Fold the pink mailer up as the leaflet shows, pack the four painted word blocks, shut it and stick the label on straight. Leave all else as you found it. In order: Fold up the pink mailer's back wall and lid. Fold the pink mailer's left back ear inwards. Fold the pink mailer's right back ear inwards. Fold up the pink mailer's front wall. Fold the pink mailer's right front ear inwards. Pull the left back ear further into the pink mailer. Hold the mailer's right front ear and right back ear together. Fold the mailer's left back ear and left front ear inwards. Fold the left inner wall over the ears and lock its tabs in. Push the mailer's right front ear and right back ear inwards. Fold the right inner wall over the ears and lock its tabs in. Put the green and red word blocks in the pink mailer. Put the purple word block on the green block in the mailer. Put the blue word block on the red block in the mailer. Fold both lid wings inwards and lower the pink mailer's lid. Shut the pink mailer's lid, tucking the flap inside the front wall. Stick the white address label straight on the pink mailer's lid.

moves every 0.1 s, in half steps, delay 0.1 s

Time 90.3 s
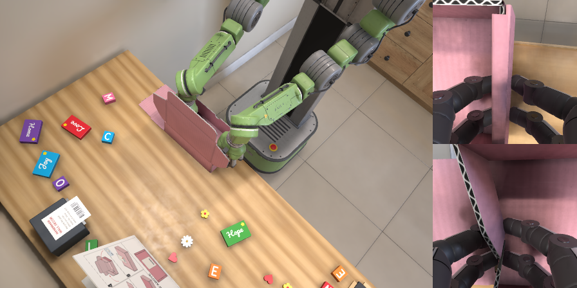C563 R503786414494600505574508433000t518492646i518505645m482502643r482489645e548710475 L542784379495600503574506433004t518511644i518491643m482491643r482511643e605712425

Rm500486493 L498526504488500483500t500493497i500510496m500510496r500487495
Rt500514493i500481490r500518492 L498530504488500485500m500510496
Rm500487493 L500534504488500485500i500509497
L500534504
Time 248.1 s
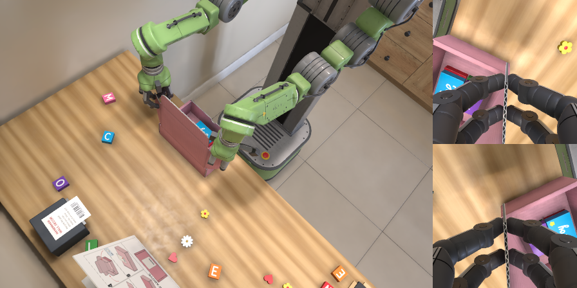C563 R483744407506600494596496529000t518494646i518507646m482508646r482495646e530695469 L532744361494600506473504404000t518507645i518495646m482494646r482507646e594696407

R515500510495538494500 L510500515504464504500
R515500508495536494500 L510498515507464505500
R515498508495536494500m500466478 L508498515507462505500m500532478
R515500506495536494500 L508500515505462506500
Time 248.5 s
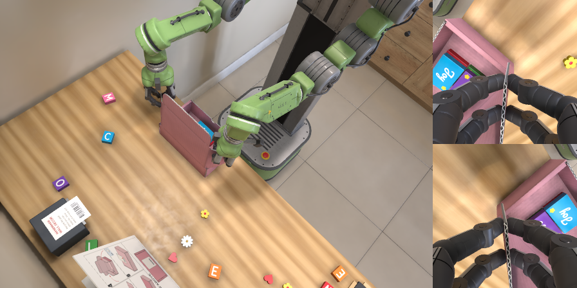C563 R487745408507599488600493500000t518495646i518507646m482508647r482496646e532698472 L533745364489599507502508400000t518507645i518495646m482493646r482506645e597698409

R515502506495536493500 L506500515505464506500
R515502506493536493500 L506500515507464507500
R515500506493536495500 L504500514507462509500
R515500504491536495500 L504500514505462509500
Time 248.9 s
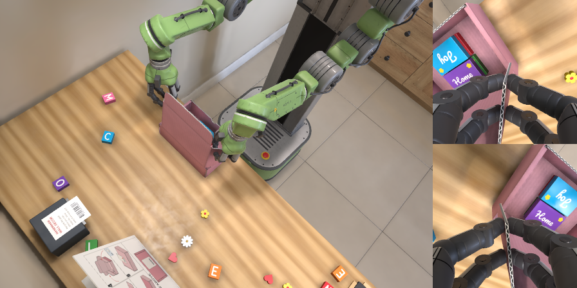C563 R489745409508598483597489478000t518495646i518507646m482508647r482496646e535700476 L534745366483598507525511404000t518507645i518494646m482493646r482506645e601700412

R515500504491536493500 L504500514505464509500r500471481
R515502504491536493500 L504500514507464509500
R514502502489536493500 L504500514507464511500
R514502502489536493500 L502502514505464511500
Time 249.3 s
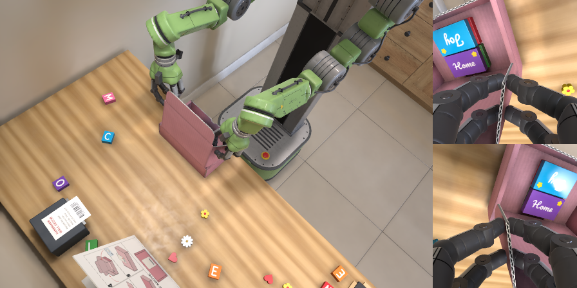C563 R492745409506597475588483455000t518495645i518507646m482509647r482496646e538704480 L534745369476597506548517414000t518507645i518494646m482493646r482506645e605703416

R512502503489536493500 L502502514505464511500
R512502503487534495500 L502500514506464513500
R515504504486532498500 L504502514504466516500
R519510512481522506500 L510508519494476519500m500534477
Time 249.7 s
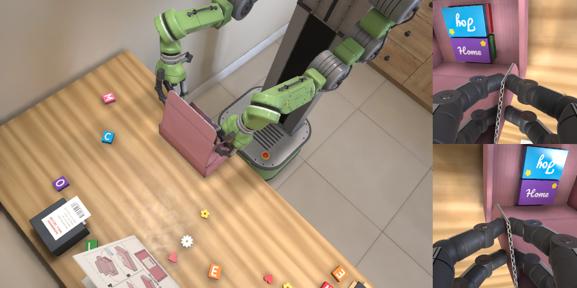C563 R495746409501594465572475435000t518495645i518508646m482509647r482496646e543708485 L533746372465594501567526430000t518506645i518494646m482492646r482505645e610708420

R524518519476512515500t500521488i500467478r500530480 L519516524485486524500
R525522527472504521500 L523520528477494527500
R525524527471500525500 L525522527473498527500
R523528526471500525500 L525526525473498527500
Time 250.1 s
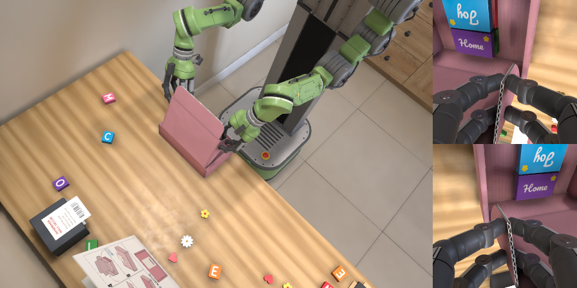C563 R499750413488586450574474438000t518495645i518508646m482509647r482496646e555721499 L537750376451586486566526429000t518506645i518494646m482493646r482505645e623720433

R523530524473500525500 L523528524473498527500t500479488i500533478m500535475r500472482
R519532522473500525500 L521530522473500527500
R518536520473500525500 L518532520473500527500
R516536520471500527500 L518534518473500527500
